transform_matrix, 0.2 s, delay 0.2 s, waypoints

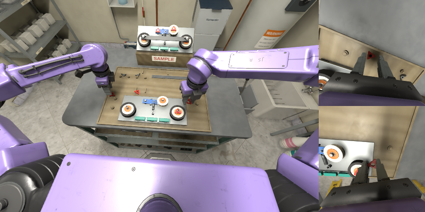R 404 -110 90, -1 -1 -100, 25 -97 1, 26. L 466 299 55, -3 13 -99, 98 21 0, 36. Base. Head 4 61. Camera 116 5 545, 48 3 -88, 7 -100 0
right matrix: 0.967 0.253 -0.005 0.404 0.253 -0.967 -0.011 -0.110 -0.008 0.009 -1.000 0.090; gripper: 0.026
left matrix: -0.211 0.977 -0.027 0.466 0.968 0.212 0.132 0.299 0.134 0.002 -0.991 0.055; gripper: 0.036
base: 0.000 0.000 0.000
head: 0.071 1.066

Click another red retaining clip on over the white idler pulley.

right matrix: 0.907 0.421 -0.003 0.416 0.421 -0.907 -0.003 -0.009 -0.005 0.002 -1.000 0.100; gripper: 0.000
left matrix: -0.211 0.977 -0.027 0.466 0.968 0.212 0.131 0.299 0.133 0.002 -0.991 0.054
